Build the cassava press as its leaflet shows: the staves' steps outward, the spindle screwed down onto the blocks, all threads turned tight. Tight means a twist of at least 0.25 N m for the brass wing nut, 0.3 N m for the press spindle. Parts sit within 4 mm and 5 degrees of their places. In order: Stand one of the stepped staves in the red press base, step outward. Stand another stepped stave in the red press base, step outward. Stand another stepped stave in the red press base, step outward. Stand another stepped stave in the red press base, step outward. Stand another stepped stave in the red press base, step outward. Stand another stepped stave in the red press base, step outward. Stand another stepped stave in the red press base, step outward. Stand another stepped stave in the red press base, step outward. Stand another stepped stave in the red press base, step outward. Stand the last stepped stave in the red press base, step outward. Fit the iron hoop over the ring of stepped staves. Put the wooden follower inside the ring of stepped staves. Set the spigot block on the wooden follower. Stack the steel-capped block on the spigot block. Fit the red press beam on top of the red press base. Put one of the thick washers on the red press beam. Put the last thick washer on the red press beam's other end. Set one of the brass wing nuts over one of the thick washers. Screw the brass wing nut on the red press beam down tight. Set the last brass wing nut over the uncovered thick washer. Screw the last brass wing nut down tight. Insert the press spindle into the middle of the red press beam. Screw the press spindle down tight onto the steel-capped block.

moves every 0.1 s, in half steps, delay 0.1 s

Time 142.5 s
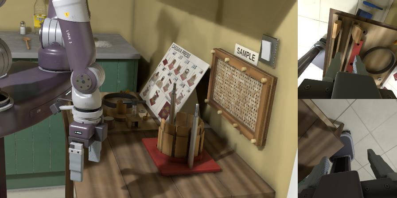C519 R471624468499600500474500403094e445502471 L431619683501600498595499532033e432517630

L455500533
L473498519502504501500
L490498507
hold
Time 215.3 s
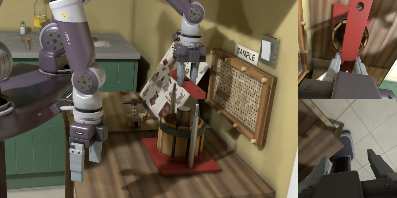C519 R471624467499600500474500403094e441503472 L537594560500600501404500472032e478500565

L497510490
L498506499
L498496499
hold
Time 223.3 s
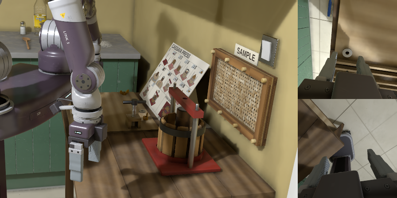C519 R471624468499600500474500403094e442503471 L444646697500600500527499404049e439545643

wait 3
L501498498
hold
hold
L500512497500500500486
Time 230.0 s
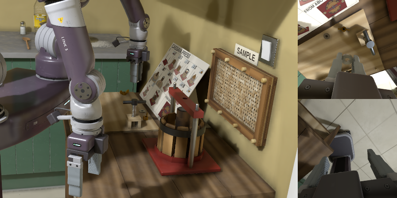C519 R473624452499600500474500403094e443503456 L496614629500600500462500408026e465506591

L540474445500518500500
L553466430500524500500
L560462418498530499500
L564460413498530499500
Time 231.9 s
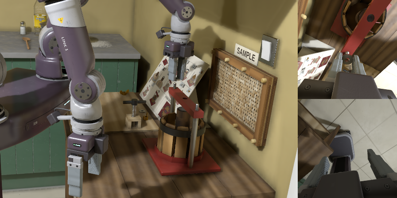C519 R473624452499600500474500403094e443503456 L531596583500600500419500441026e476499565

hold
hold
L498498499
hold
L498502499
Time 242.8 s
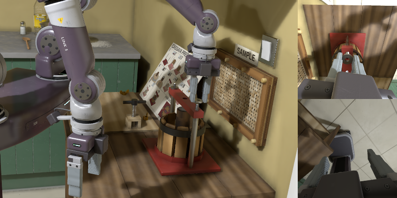C519 R473624452499600500474500403094e443503456 L544597532500600499401500490026e485505543

L497508500
L497508500
L497506500
L498508499
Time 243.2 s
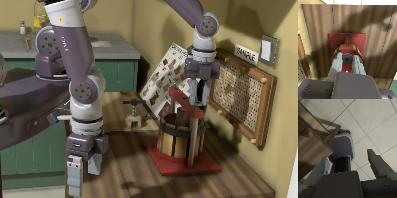C519 R473624452499600500474500403094e443503456 L544599533500600499401499490026e486506543

L498508499
L500508500
L497508500
L497506500
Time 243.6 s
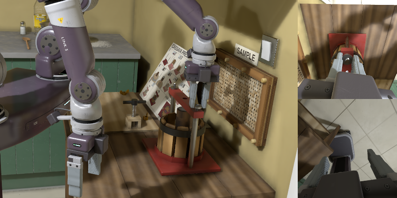C519 R473624452499600500474500403094e443503456 L544602532499600499401499490025e486507543

L499506502
L499508502
L498508499
L497498500
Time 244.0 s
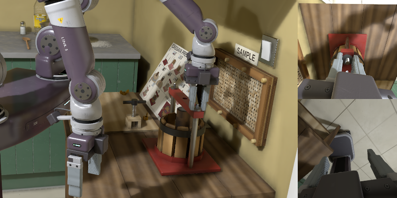C519 R473624452499600500474500403094e443503456 L544604533500600499401500490025e487507543

hold
hold
hold
hold
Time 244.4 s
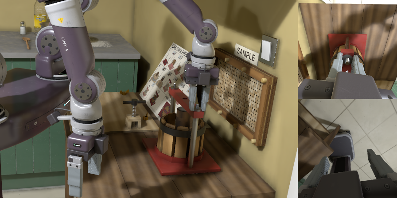C519 R473624452499600500474500403094e443503456 L544604533500600499401500490025e487507543

hold
L498498499500500500517
hold
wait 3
L497490500
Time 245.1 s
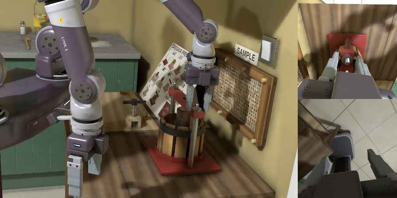C519 R473624452499600500474500403094e443503456 L544604532500600499401499490042e487507543

L497474500
L496466505
L494464511500502500500
L487472527500506500500
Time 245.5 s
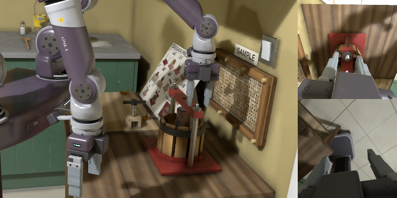C519 R473624452499600500474500403094e443503456 L544599533500600499401500490042e485506544

L477486553500508500500
L468494579500510500500
L460496598500514500497
L455496609502514501500
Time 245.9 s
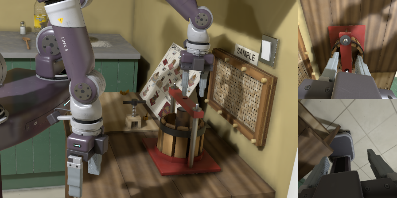C519 R473624452499600500474500403094e443503456 L540596544500600499400500496042e481501549

L454496613503514500500
L453494615503514500500
L453494615503512500500
L453502610503510502500
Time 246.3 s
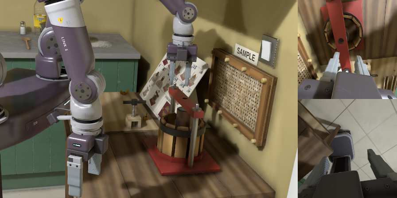C519 R473624452499600500474500403094e443503456 L531595569501600498400501507039e474498559

L456510607503510502500
L459530600503510500500
L462554592503508500500
L464570586504508501500
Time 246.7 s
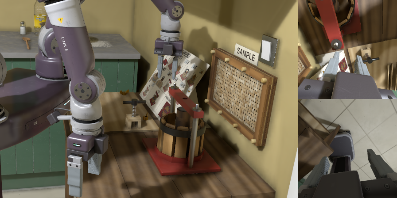C519 R473624452499600500474500403094e443503456 L522598593501600498401501514039e471499570

L467580583504508501500
L468584581503508500500
L468584579503510500500
L471586571503510500500
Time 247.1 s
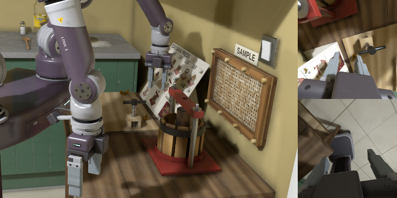C519 R473624452499600500474500403094e443503456 L515616611500600499402500521039e476508583

L474588561503508500500
L478586551503506500500
L483580542504506498500
L486564532
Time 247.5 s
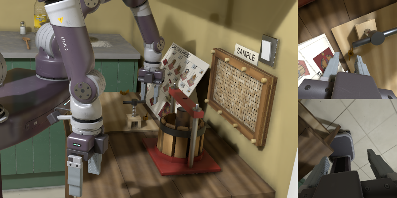C519 R473624452499600500474500403094e443503456 L510635626499600499404500527039e479522596

L490544520501502498500
L494522511501502498500
L498506503
hold
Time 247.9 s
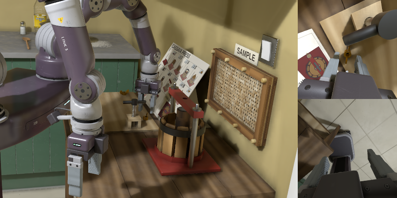C519 R473624452499600500474500403094e443503456 L508646631500600499404500529039e480531602

hold
hold
hold
L498512499500500500489
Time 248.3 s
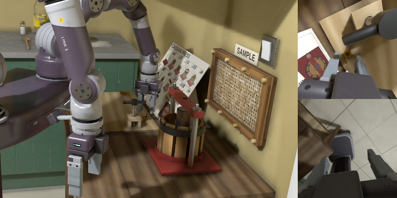C519 R473624452499600500474500403094e443503456 L508646631501600500404501529039e480531602

L497524500
L499528502500498500500
L500526500
L498518499
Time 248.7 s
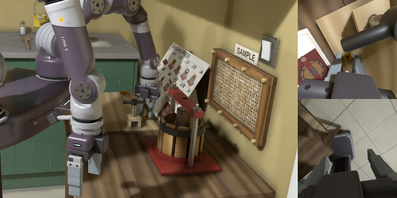C519 R473624452499600500474500403094e443503456 L508651631500600500404500528028e481534603

L498508499
L498504499
L498502499502500501472
L498500499
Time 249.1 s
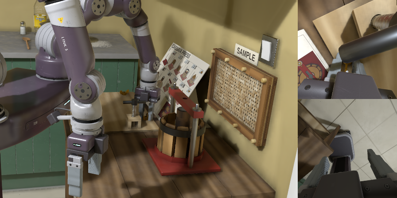C519 R473624452499600500474500403094e443503456 L508654631500600500404500528028e482537604

hold
hold
L498496499
L498484499
L497466498
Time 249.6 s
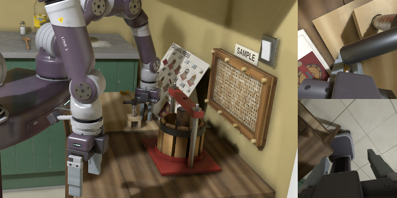C519 R473624452499600500474500403094e443503456 L508654631500600500404499528020e482537603

L499440492
L502416484498498499500
L505396476498494499500
L510388467499492502500
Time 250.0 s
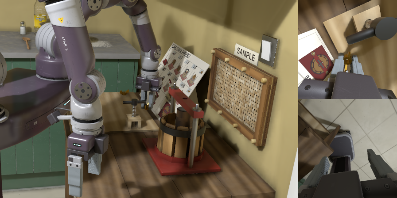C519 R473624452499600500474500403094e443503456 L508639629501600501404501527020e480527600

L517394448499488502500
L525404431499484502500
L530414417497482500500
L532422409497482500500
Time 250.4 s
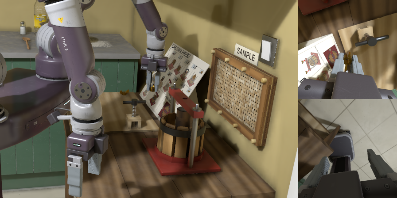C519 R473624452499600500474500403094e443503456 L513617617500600502401500517020e475510587

L532424406497482500500
L533424404497480500500
L535432401497480500500
L539446396497480500500
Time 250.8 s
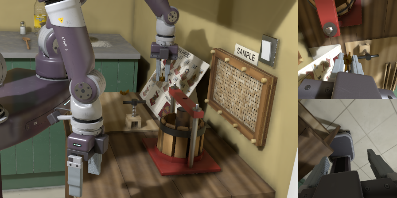C519 R473624452499600500474500403094e443503456 L520600596500600501400500502020e472500572

L541472390497480500500
L542494386497478500500
L543508384498478499500
L543514384498478499500
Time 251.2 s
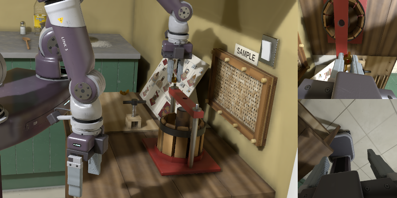C519 R473624452499600500474500403094e443503456 L529596572500600501401500486020e473498561

L543506384496476499500
L542494386496474499500
L538484391498474499500
L534478403498478499500
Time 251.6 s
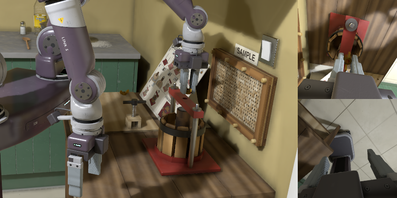C519 R473624452499600500474500403094e443503456 L539596547499600501405500468020e480501551

L526484427498482499500
L518492451498488499500
L508506473498494499500
L502518491
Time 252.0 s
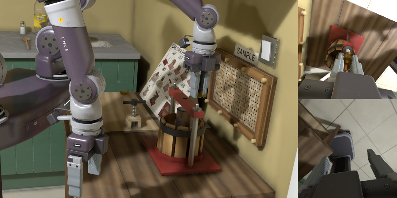C519 R473624452499600500474500403094e443503456 L544594533500600501410500457020e483503544

L498514499
hold
hold
hold
L497500500500498500500
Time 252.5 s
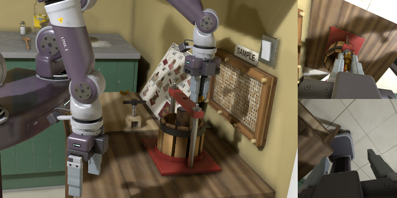C519 R473624452499600500474500403094e443503456 L544596532500600501410500457020e484505543

L498504503
L496506505
L498508503
L497508500
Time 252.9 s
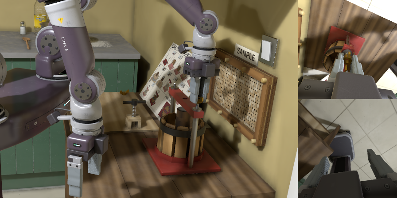C519 R473624452499600500474500403094e443503456 L544598533500600500410500456020e485505543

L497508500
L497508500
L497508500
L497506500
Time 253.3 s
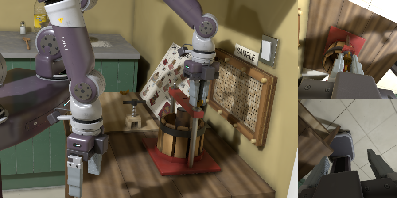C519 R473624452499600500474500403094e443503456 L544600533500600501410500456020e485506543

L498506499
L498504499
L497498500
hold
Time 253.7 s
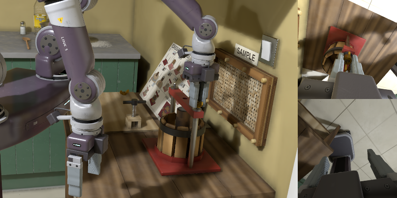C519 R473624452499600500474500403094e443503456 L544601533500600500410500456020e486506543

hold
hold
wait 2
L498498499499546502500
L498498499499592502500
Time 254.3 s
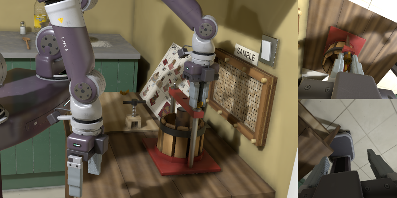C519 R473624452499600500474500403094e443503456 L544601533500600500408500461020e486506543

L498498499498606499500
L498498499500600500536
L498498499500562500500
hold
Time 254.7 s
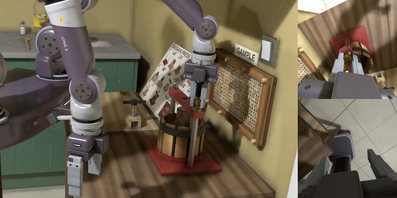C519 R473624452499600500474500403094e443503456 L544601533500600500406499533020e486506543

L498498499500502500500
hold
hold
L497498500
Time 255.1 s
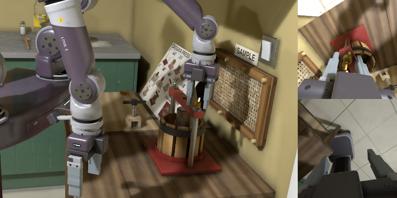C519 R473624452499600500474500403094e443503456 L544601533500600500407500537054e486506543

hold
L494498498
L473500479500496500500
L452502464500492500500
L446500472500490500500
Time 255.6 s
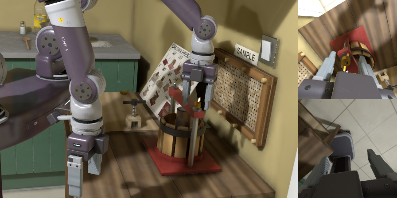C519 R473624452499600500474500403094e443503456 L542601531499600500407499536056e485505542

L449498491500490500500
L458498518499490502500
L467500540499490502500
L486500555500488500500
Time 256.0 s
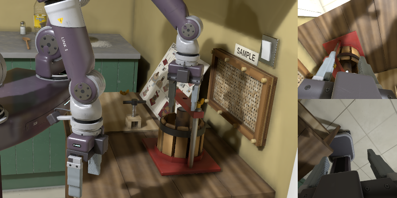C519 R473624452499600500474500403094e443503456 L531601529500600500404500528056e478501542

L505498559500488500500
L525498549500490500500
L537500534500490500500
L544500508502488501500
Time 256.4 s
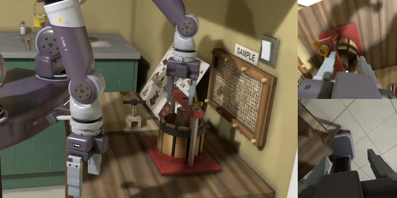C519 R472624452499600500474500403094e443503456 L532601541500600499402500520056e478501547

L543498483503490500500
L532498459501490498500
L516498442500488497500
L497498435498490499500
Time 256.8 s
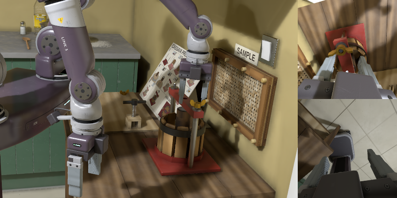C519 R473624452499600500474500403094e443503456 L541602538499600500401499512055e484505545

L479498439498490499500
L463498456500490500500
L453498479500490500500
L452498506500490500500
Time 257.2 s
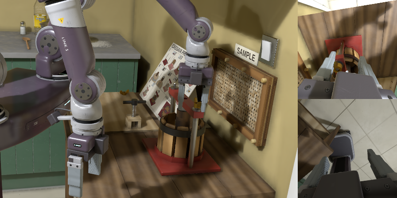C519 R473624452499600500474500403094e443503456 L538602526500600500400499504056e482504540

L457498530499490502500
L472498549499490502500
L491498558500490500500
L509500554500488500500
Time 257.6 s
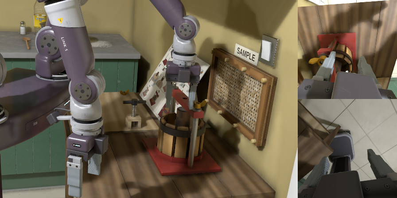C519 R473624452499600500474500403094e443503456 L530602531500600500400500496056e477501543

L526500545500488500500
L540498520502490501500
L545498494503490500500
L541498469501490498500
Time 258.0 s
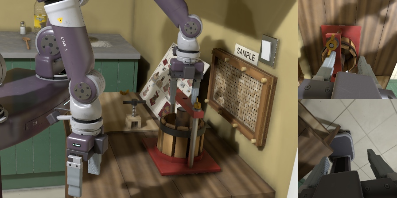C519 R473624452499600500474500403094e443503456 L535602540499600499401499488055e480502547

L533498450500490500500
L516498439500488497500
L496500436500488497500
L476498449500490500500
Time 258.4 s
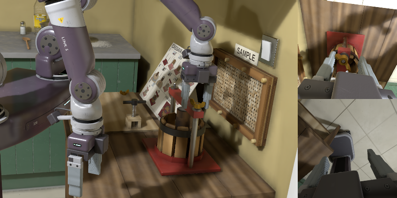C519 R473624452499600500474500403094e443503456 L542602530499600500402499479056e485506542

L460498467500490500500
L452498494498490499500
L451498518497490500500
L460498540499490502500
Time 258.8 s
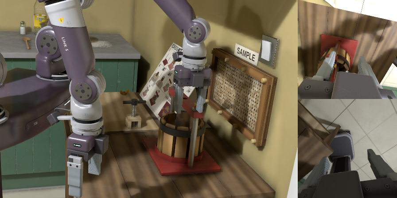C519 R473624452499600500474500403094e443503456 L535602523500600500404500471056e481503539

L473498555502490501500
L494498558502490501500
L515498549500490500500
L533500530500488500500
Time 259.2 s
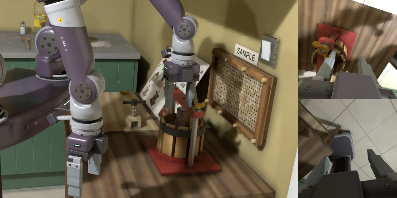C519 R472624452499600500474500403094e443503456 L530602533500600500407500464056e477501544

L544500508502488501500
L548498484500490500500
L546498462501490498500
L531498446501490498500
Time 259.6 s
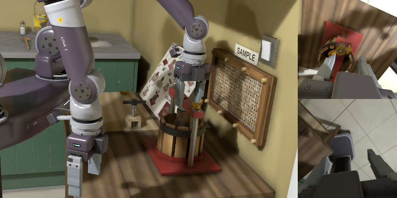C519 R473624452499600500474500403094e443503456 L539602535499600499410499457055e483504545

L516500437500490497500
L492500444498490499500
L472498458498490499500
L456496482498490499500
